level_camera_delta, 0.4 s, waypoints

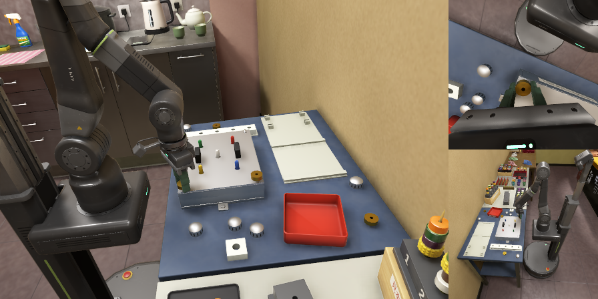R -167 534 667, 0 100 0, -52 0 85, 30. Base. Camera 608, -5 54 84, 100 10 0

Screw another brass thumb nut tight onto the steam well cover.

R501499500500595500471 B500500500
